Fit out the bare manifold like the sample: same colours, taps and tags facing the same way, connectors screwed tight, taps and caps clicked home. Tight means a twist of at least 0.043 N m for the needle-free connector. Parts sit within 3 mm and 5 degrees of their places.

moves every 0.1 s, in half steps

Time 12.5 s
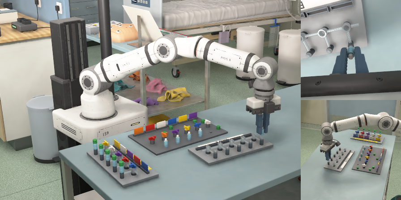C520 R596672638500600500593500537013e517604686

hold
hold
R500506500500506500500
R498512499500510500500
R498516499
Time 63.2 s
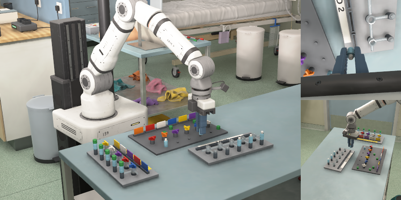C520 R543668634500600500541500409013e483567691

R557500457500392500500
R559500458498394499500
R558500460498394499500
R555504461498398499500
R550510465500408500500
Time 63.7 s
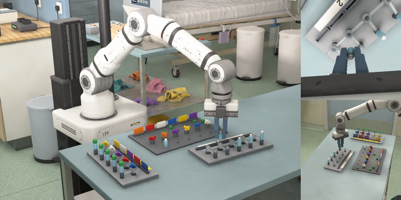C520 R559669622500600500600500492013e493579683

R535516475500434500500
R521520484498460499500
R508512495498482499500
R503504499
hold
hold
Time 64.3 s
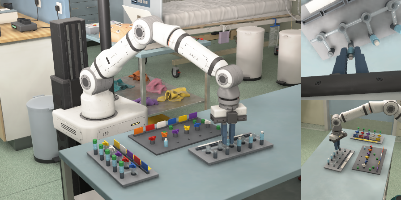C520 R564672619500600500598500518013e498586680

R500506500500506500500
R500512500500510500500
R498516499
R497514501
R499510502
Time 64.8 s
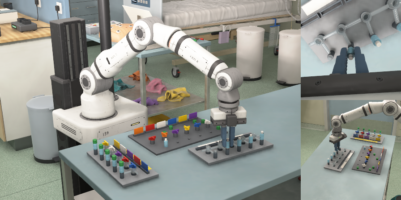C520 R564675619500600500599500514013e498587679

R500510500500504500500
R500506500500524500500
R500506500500548500500
R500506500501576498500
R500506500501594498500
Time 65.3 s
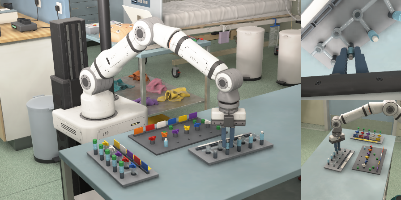C520 R564675619500600500598500481013e498587679

R500506500500602500500
R500504500500604500500
R500504500501606498500
R500504500501606498500
R500504500500606500500
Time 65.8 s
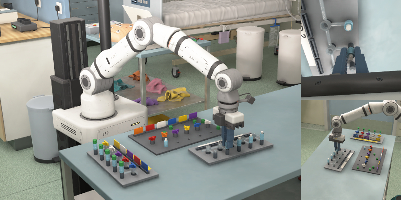C520 R564675619500600500541500409013e498587679

R500504500500606500500
R501504498501606498500
R501504498501604498500
R501504498500604500500
R501504498500606500500
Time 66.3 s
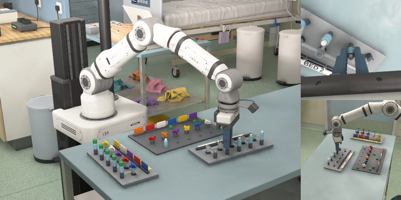C520 R564676619500600500449500414013e499587679

R501504498499606497500
R501504498499606497500
R501504498500604500500
R501502498500604500500
R501502498501606498500
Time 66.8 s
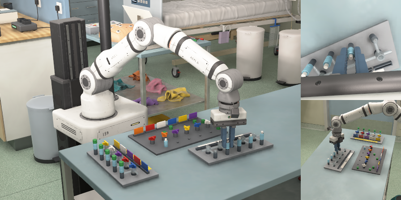C520 R564676619500600500400500493013e499587679

R501502498499606497500
R501502498500604500500
R499502497500604500500
R499502497499604497500
R499502497499604497500
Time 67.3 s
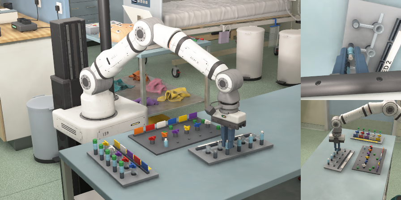C520 R564676619500600500438500578013e498587679

R499502497500604500500
R499502497500602500500
R498502499498586499500
R498502499498564499500
R498502499500534500500
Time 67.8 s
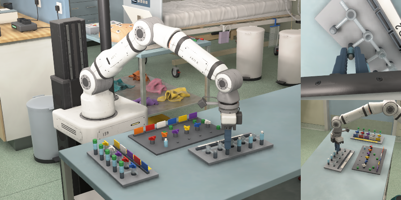C520 R564676619500600500515500599013e498587679

R498502499500512500500
hold
hold
R500502500500500500510
R500502500500500500509
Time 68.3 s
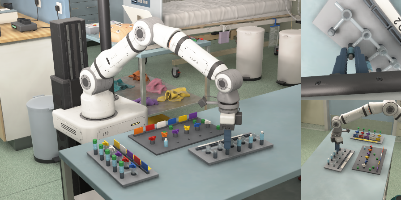C520 R564676619500600500521499598013e498587679

hold
R500502500499494502500
R500498500500474500500
R500498500500450500500
R498498499500424500500
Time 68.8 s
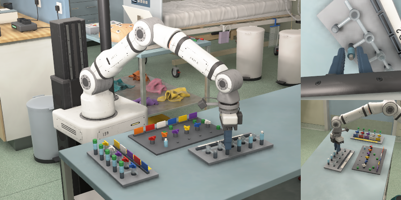C520 R564676619500600500495500600022e499587679

R499500502500402500500
R499500502498394499500
R500500500498392499500
R500498500499392502500
R500500500499392502500
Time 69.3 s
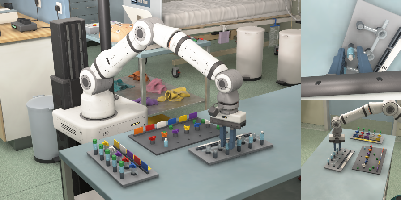C520 R564676619500600500414500551022e498587679

R500500500499392502500
R500498500500392500500
R500498500500392500500
R500500500499392502500
R500500500499392502500
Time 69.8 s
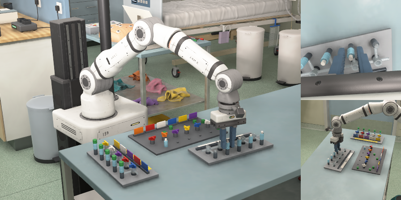C520 R564676619500600500411500455022e498587679

R500500500500396500500
R497500501500412500500
R499500502499434502500
R500500500499464502500
R500500500500488500500
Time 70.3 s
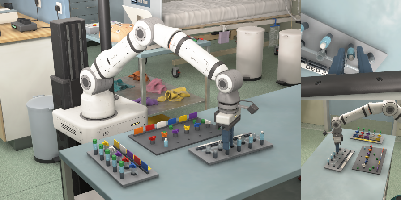C520 R564676619500600500452500412022e499587679

hold
R500498500500500500478
hold
hold
hold
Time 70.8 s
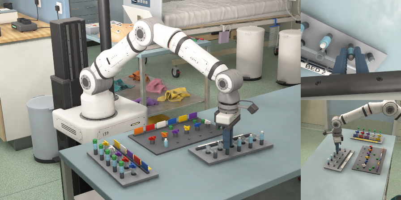C520 R564676619500600500452500412014e499587679

hold
hold
R500500500500504500500
R500500500500524500500
R500500500500546500500
R500500500501572498500
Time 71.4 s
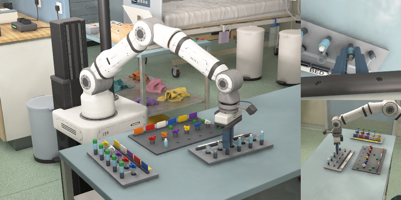C520 R564676619500600500437500422013e499587679

R500500500501590498500
R500500500500598500500
R500500500500600500500
R500500500501600498500
R500498500501600498500
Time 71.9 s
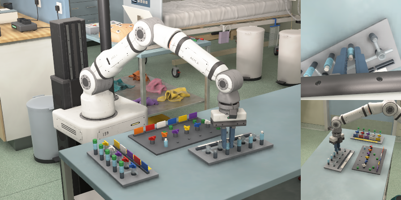C520 R564676619500600500400500499013e499587679

R500498500501600498500
R500498500498600499500
R500498500498600499500
R500498500501600498500
R500498500501602498500
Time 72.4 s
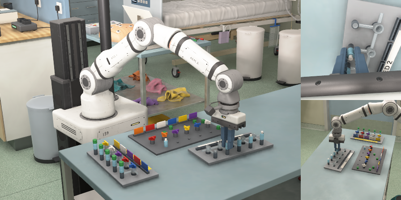C520 R564676619500600501439499580013e499587679

R500498500498600499500
R500498500498588499500
R500498500499574497500
R500498500501558498500
R500498500500542500500
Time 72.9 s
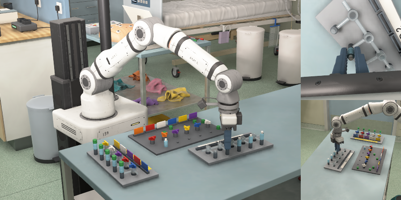C520 R564676619500600500510500599013e498587679

R500498500500522500500
hold
R500498500500502500500
hold
hold
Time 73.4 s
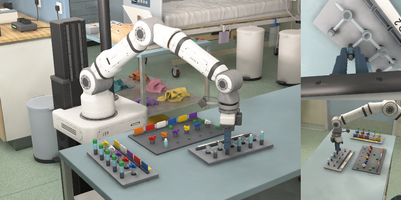C520 R564676619500600500520500598013e499587679

R500498500498500499510
R500498500498500499509
R500498500500500500500
hold
R500496500
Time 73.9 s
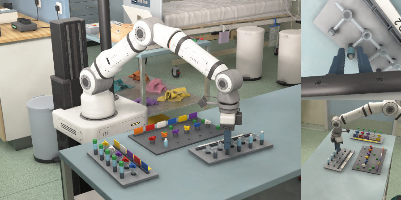C520 R564676619500600500520500598022e499587679

R500472500
R497448501500498500500
R490444505500486500500
R477456510500468500500
R459474519500444500500
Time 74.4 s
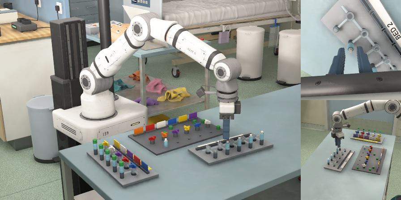C520 R561666620500600500509500600022e495582681

R444486524500422500500
R434492526500410500500
R432498528499406502500
R431500529499404502500
R433500530499404502500
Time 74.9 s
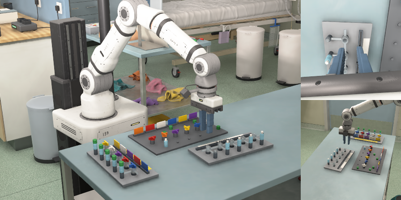C520 R545664627500600500434501575022e484569688

R433498530501404503500
R431498529501404503500
R432500528500404500500
R431500529500406500500
R433502530499406502500
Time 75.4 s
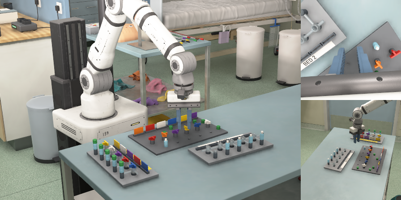C520 R526664634501600500400501497022e472560696

R436508529499406502500
R441524525501416503500
R452538520501430503500
R470542512499456502500
R487534506500480500500
